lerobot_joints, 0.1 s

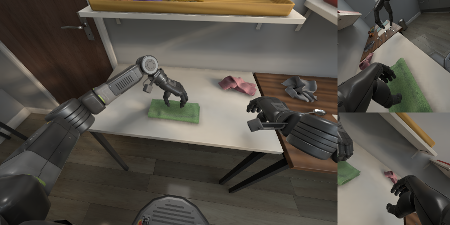R joints 67 71 -69 139 27 -71 74, 454 -239 139, 33 2 -94, 94 1 33, 30, tips 15 24 124, 21 69 125, 4 69 125, -12 70 121, -28 72 110. L joints 70 24 -60 73 91 -73 -49, 547 48 56, -1 -4 -100, -4 100 -4, 44, tips 15 -18 124, 21 -76 125, 4 -76 125, -12 -77 122, -28 -79 109. Torso joints 234. Base. Head 8 46. Camera 119 10 535, 62 10 -78, 14 -99 -1
{"right_j1.pos": 67.5, "right_j2.pos": 70.7, "right_j3.pos": -69.1, "right_j4.pos": 139.2, "right_j5.pos": 27.1, "right_j6.pos": -71.4, "right_j7.pos": 73.6, "right_grip.pos": 32, "right_thumb_x.pos": 15.0, "right_thumb_y.pos": 23.9, "right_thumb_z.pos": 124.4, "right_index_x.pos": 21.0, "right_index_y.pos": 69.4, "right_index_z.pos": 125.2, "right_middle_x.pos": 4.0, "right_middle_y.pos": 69.5, "right_middle_z.pos": 125.4, "right_ring_x.pos": -12.3, "right_ring_y.pos": 69.9, "right_ring_z.pos": 121.3, "right_little_x.pos": -27.5, "right_little_y.pos": 72.0, "right_little_z.pos": 109.5, "left_j1.pos": 69.7, "left_j2.pos": 24.1, "left_j3.pos": -59.9, "left_j4.pos": 73.0, "left_j5.pos": 91.0, "left_j6.pos": -73.4, "left_j7.pos": -49.1, "left_grip.pos": 46, "left_thumb_x.pos": 15.2, "left_thumb_y.pos": -17.7, "left_thumb_z.pos": 123.9, "left_index_x.pos": 21.2, "left_index_y.pos": -76.5, "left_index_z.pos": 125.0, "left_middle_x.pos": 3.9, "left_middle_y.pos": -76.3, "left_middle_z.pos": 125.3, "left_ring_x.pos": -12.2, "left_ring_y.pos": -76.8, "left_ring_z.pos": 121.5, "left_little_x.pos": -27.6, "left_little_y.pos": -78.8, "left_little_z.pos": 109.1, "t1.pos": 234.1, "forward.pos": 0.0, "left.pos": 0.0, "turn_left.pos": 0.0, "pan.pos": 8.1, "tilt.pos": 45.9}

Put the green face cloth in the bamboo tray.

{"right_j1.pos": 67.5, "right_j2.pos": 71.1, "right_j3.pos": -68.9, "right_j4.pos": 140.0, "right_j5.pos": 26.5, "right_j6.pos": -72.8, "right_j7.pos": 74.2, "right_grip.pos": 32, "right_thumb_x.pos": 15.3, "right_thumb_y.pos": 23.9, "right_thumb_z.pos": 124.2, "right_index_x.pos": 20.9, "right_index_y.pos": 70.2, "right_index_z.pos": 125.1, "right_middle_x.pos": 3.9, "right_middle_y.pos": 69.4, "right_middle_z.pos": 125.4, "right_ring_x.pos": -12.3, "right_ring_y.pos": 70.1, "right_ring_z.pos": 121.4, "right_little_x.pos": -27.5, "right_little_y.pos": 72.4, "right_little_z.pos": 109.0, "left_j1.pos": 69.9, "left_j2.pos": 23.2, "left_j3.pos": -59.9, "left_j4.pos": 71.7, "left_j5.pos": 91.6, "left_j6.pos": -74.5, "left_j7.pos": -52.0, "left_grip.pos": 45, "left_thumb_x.pos": 15.3, "left_thumb_y.pos": -17.5, "left_thumb_z.pos": 123.9, "left_index_x.pos": 21.1, "left_index_y.pos": -76.6, "left_index_z.pos": 125.0, "left_middle_x.pos": 4.0, "left_middle_y.pos": -76.0, "left_middle_z.pos": 125.2, "left_ring_x.pos": -12.1, "left_ring_y.pos": -76.8, "left_ring_z.pos": 121.5, "left_little_x.pos": -27.5, "left_little_y.pos": -78.5, "left_little_z.pos": 109.0, "t1.pos": 234.1, "forward.pos": 0.2, "left.pos": 0.0, "turn_left.pos": 0.0, "pan.pos": 8.2, "tilt.pos": 46.0}
